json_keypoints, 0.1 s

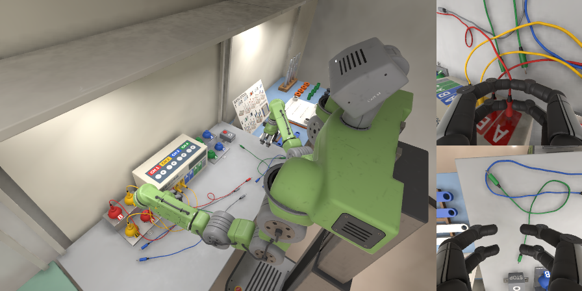R 362 -450 100, 0 0 -100, 2 100 0, 33, tips 19 -25 131, 18 24 130, -18 24 130, -18 -24 130. L 540 157 42, -1 -50 -86, -1 86 -50, 0, tips 19 7 130, 18 -4 130, -18 -9 129, -18 11 129. Base. Camera 59 535 977, 41 -61 -68, -82 -58 3
{"right": {"points": [361.8, -450.6, 220.3, 361.3, -476.6, 100.2, 362.5, -423.8, 100.4], "thumb": [18.7, -24.7, 130.9], "index": [18.4, 24.1, 130.2], "middle": [-18.4, 23.7, 130.2], "ring": [-18.4, -24.5, 130.4]}, "left": {"points": [541.1, 217.4, 145.3, 539.8, 165.5, 36.7, 540.0, 148.2, 46.8], "thumb": [18.6, 6.9, 129.6], "index": [18.4, -4.0, 129.7], "middle": [-18.4, -9.3, 128.5], "ring": [-18.4, 11.1, 128.5]}, "base": [0.0, 0.0, 0.000]}

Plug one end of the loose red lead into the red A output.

{"right": {"points": [361.7, -450.6, 220.3, 361.3, -476.4, 100.2, 362.5, -423.9, 100.4], "index": [18.4, 24.4, 130.3], "middle": [-18.4, 24.0, 130.3], "ring": [-18.4, -24.0, 130.4]}, "left": {"points": [550.8, 217.7, 145.8, 549.8, 165.9, 37.1, 550.0, 148.5, 47.2], "thumb": [18.4, -11.2, 115.2], "index": [18.4, 23.7, 105.4], "middle": [-18.4, 17.5, 108.5], "ring": [-18.4, -15.9, 108.7]}, "base": [0.1, 0.0, 0.000]}
